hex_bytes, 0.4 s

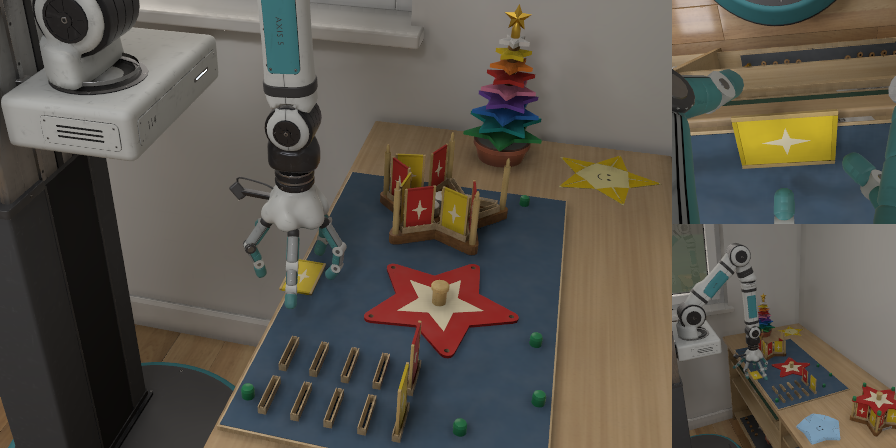R -61 765 1061, 0 100 0, 96 1 28, 99, tips 0 -58 146, 112 -36 130, 33 46 147, -33 46 147, -112 -36 130. Base. Camera 1561, 0 54 84, 100 0 0

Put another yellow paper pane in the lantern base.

8337BC8027EC8034565F7800800800800800800800800800800800800800800800800800800
